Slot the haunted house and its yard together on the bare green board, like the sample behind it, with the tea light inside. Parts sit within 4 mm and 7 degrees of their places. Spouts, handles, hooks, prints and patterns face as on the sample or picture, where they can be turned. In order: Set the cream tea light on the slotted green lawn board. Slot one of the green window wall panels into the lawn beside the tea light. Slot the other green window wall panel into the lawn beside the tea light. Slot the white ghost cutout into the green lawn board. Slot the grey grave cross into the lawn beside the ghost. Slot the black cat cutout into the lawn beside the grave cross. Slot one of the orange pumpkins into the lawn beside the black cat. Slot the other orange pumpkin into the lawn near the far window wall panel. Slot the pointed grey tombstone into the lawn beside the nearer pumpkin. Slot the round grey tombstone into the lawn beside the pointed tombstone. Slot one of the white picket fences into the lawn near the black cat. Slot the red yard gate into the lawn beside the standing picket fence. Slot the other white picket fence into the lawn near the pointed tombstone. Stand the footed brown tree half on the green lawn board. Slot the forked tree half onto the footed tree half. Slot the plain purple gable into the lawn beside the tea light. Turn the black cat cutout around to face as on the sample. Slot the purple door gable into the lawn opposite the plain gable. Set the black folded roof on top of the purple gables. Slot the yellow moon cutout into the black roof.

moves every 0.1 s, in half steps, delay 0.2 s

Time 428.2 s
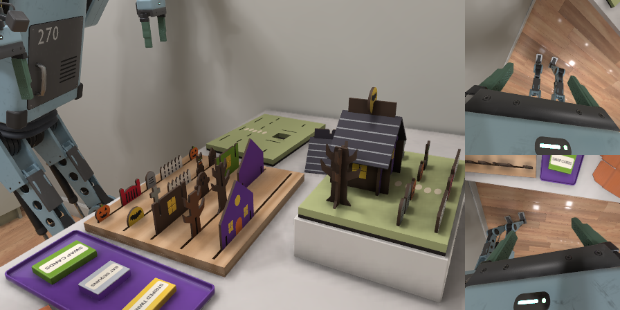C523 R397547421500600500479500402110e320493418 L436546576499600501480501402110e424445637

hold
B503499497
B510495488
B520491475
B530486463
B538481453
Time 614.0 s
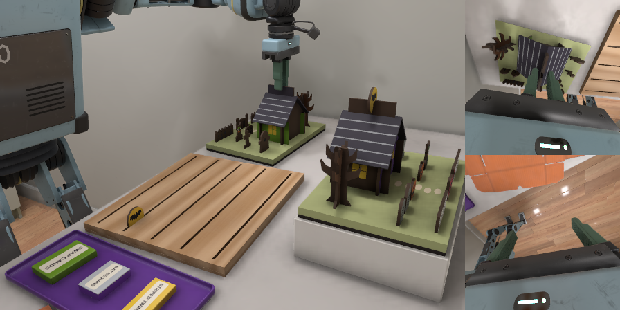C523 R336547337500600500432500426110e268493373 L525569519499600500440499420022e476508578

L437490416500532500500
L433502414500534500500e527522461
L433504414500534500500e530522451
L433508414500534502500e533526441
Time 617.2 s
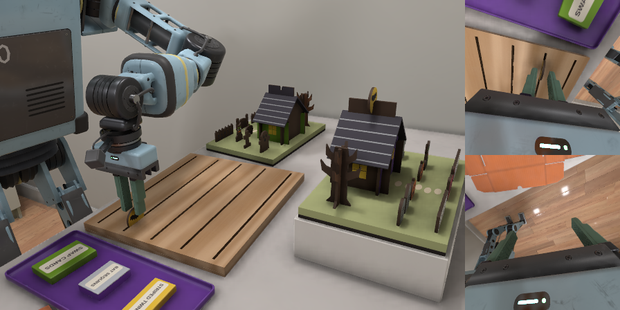C523 R336547337500600500432500426110e268493373 L446598416500600500413500549022e477543487

hold
L500500500500500500478
hold
hold
hold
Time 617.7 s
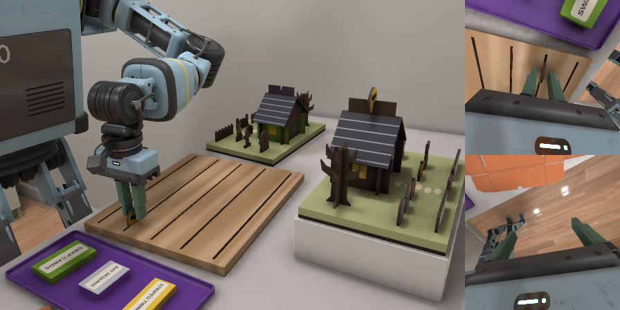C523 R336547337500600500432500426110e268493373 L446601416500600500413500549021e477544487

hold
hold
L500478502
L505454507500494500500
L523438529500474500500
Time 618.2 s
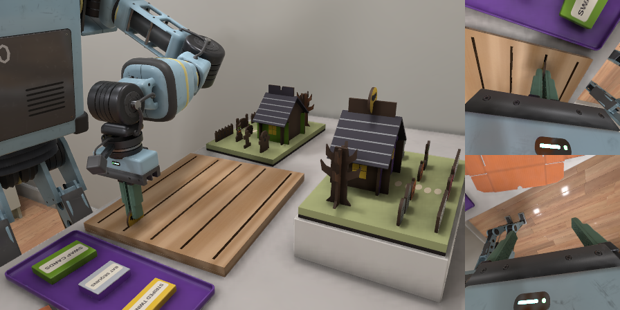C523 R336547337500600500432500426110e268493373 L446601416499600500413500549004e477544487

L542434555500454500500
L557438571500442500500
L560446579502436500500
L561454581502432500500
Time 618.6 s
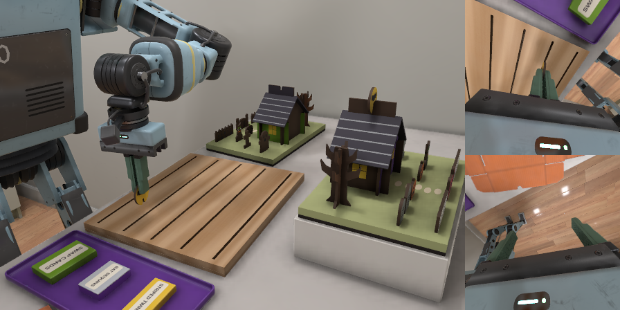C523 R336547337500600500432500426110e268493373 L451588423500600499405500531004e482540494

L563456582502432500500e532464588
L563458582502432500500e532450592
L563458582500430500500e522458593
L563462584500430500500e512470594
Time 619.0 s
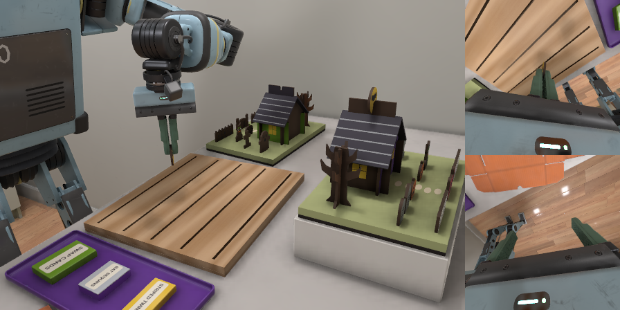C523 R336547337500600500432500426110e268493374 L464578440500600500402500481004e489535513

L565462584500430500500
L565464584500430500500
L565466584502428500500
L565468584502428500500
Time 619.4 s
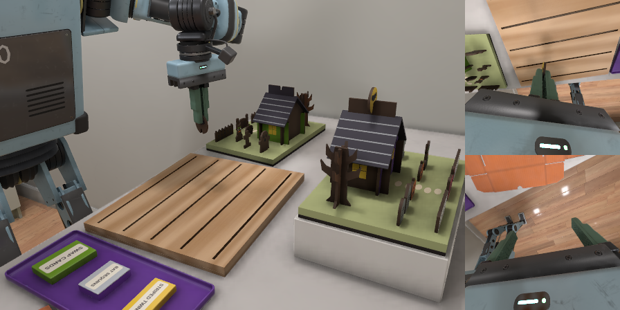C523 R336547337500600500432500426110e268493373 L479569459500600499425500433004e492527534

L565470586500428500500
L567470586500428500500
L567472586500430500500
L567474586500430500500
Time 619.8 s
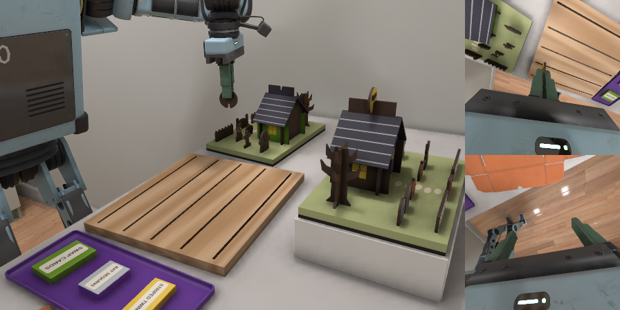C523 R336547337500600500432500426110e268493374 L493562477500600500472500404004e489520553

L567476586500428500500
L567478588502426500500
L567482586502428500500
L561490581500434500500
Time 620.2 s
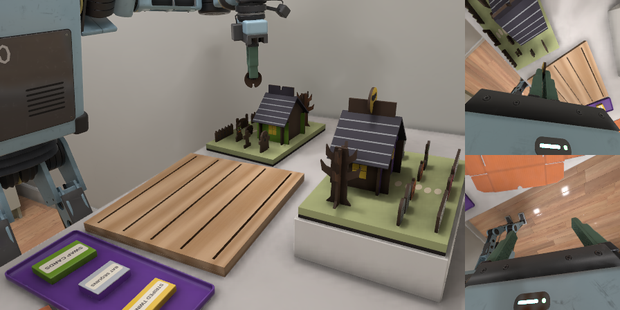C523 R336547337500600500432500426110e268493374 L508556496500600500526500404004e483513568

L554498572500440498500
L542510555500454498500
L528520535500470500500
L514526518502484500500
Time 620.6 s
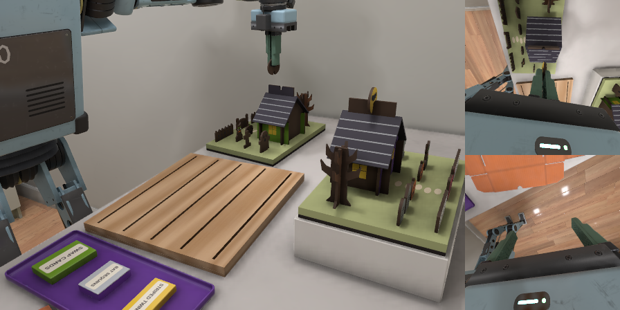C523 R336547337500600500432500426110e268493373 L522553514499600500571500429004e477508576

L506528505
L500522500
L498516500
L500508500
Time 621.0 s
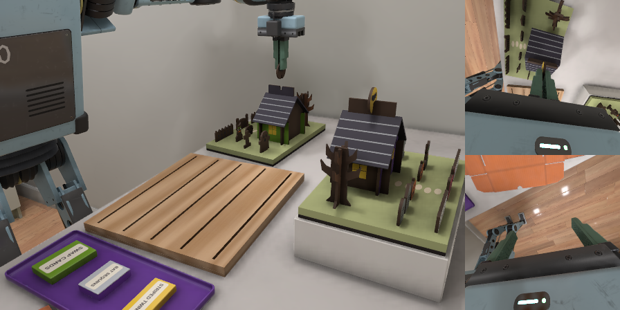C523 R336547337500600500432500426110e268493373 L526558519500600501581501441004e476507578

hold
hold
hold
hold
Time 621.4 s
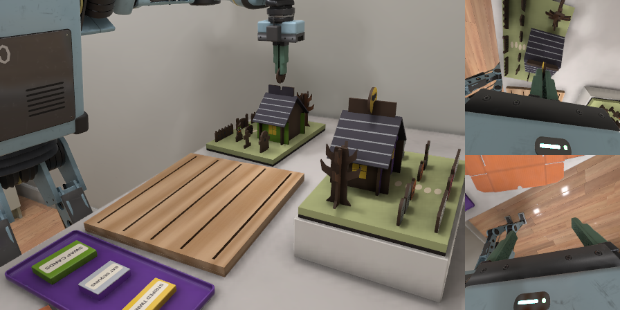C523 R336547337500600500432500426110e268493373 L526561519500600501580501440004e476507578

L500508498498500500500
L500518498
L500520500
L502518500
L500520500
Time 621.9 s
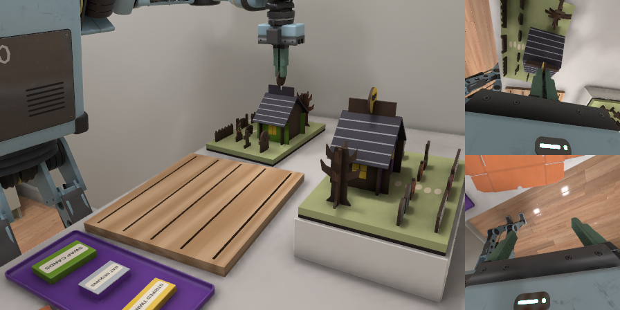C523 R336547337500600500432500426110e268493373 L526563519500600500580500440004e476508578

L500520500
L500520500
L500518500
hold
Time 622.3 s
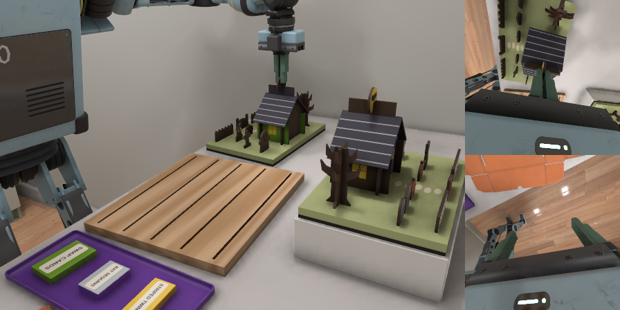C523 R336547337500600500432500426110e268493373 L526567519500600500580500440004e476508578

L500508500
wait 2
L500504500500502500514
L500502500
hold
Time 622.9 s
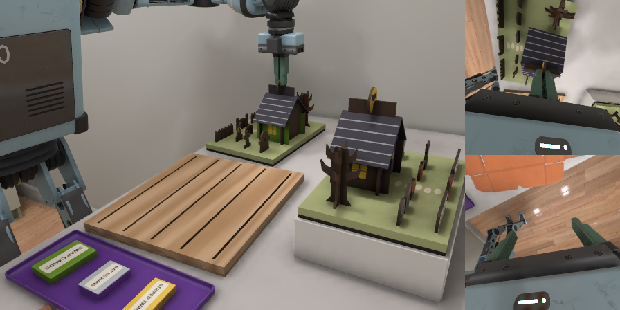C523 R336547337500600500432500426110e268493373 L526568519500600500580500441004e476508578

hold
hold
hold
hold
L500478500
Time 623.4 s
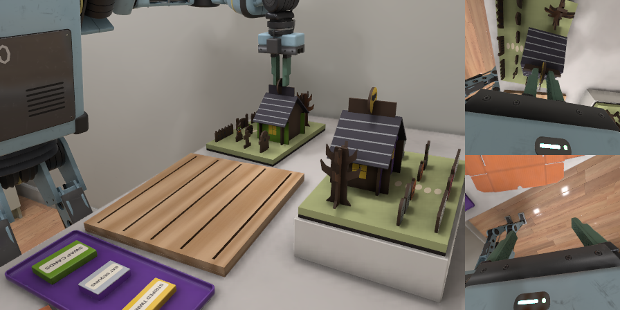C523 R336547337500600500432500426110e268493373 L526568519500600500580500440018e476508578

L496454498500500500532
L476440483
L451438466
L431450452
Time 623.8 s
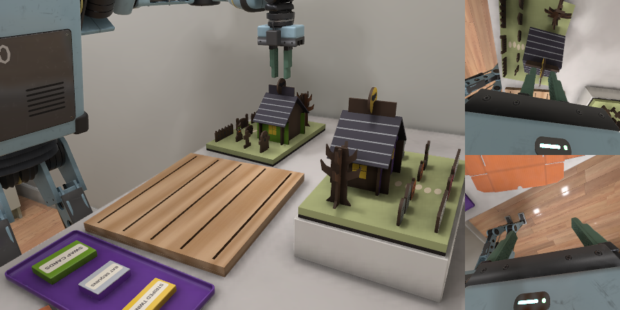C523 R336547337500600500432500426110e268493374 L525562518500600500580500440033e476508578

L420466443
L416482438
L422490441
L439494455
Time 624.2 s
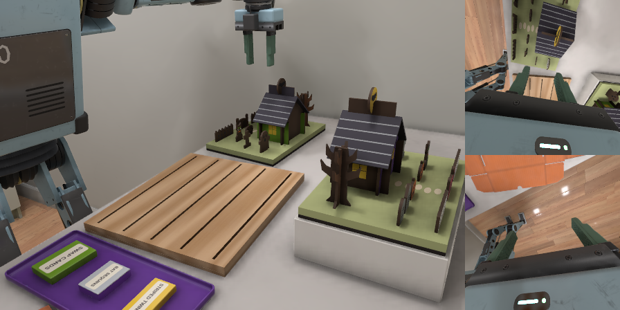C523 R336547337500600500432500426110e268493373 L509552507501600500580500440050e477507577

L459496471e509502489
L479500486
L494500495
L500502500500500502500
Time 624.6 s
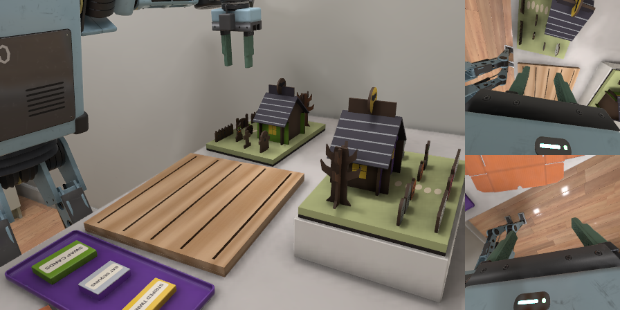C523 R336547337500600500432500426110e268493373 L497550499501600500580499440050e480509573

hold
hold
hold
hold
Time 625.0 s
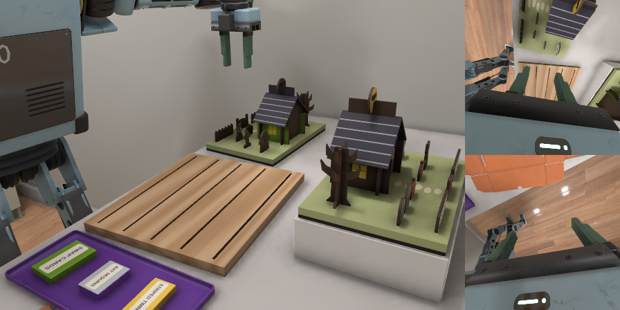C523 R336547337500600500432500426110e268493373 L497551499500600500580500440050e480509573

hold
hold
hold
hold
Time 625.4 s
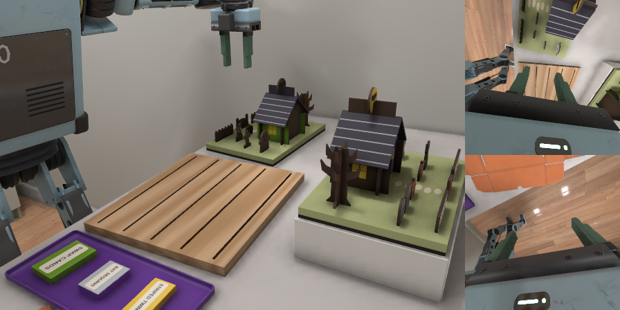C523 R336547337500600500432500426110e268493373 L497551499500600500580500440050e480509573

hold
hold
hold
hold
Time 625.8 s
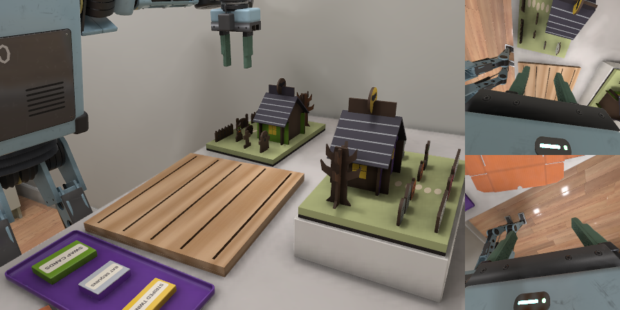C523 R336547337500600500432500426110e268493373 L497551499500600500580500440050e480509573

done
